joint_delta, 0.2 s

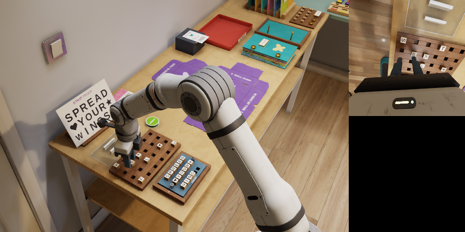R joints 11 41 94 0 45 -28, 625 -114 69, 0 0 -100, 28 -96 0, 27. Torso joints 478. Base. Camera 99 466 993, 38 -63 -68, -84 -54 2

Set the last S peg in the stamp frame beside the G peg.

R480543435504516651500 B500500500
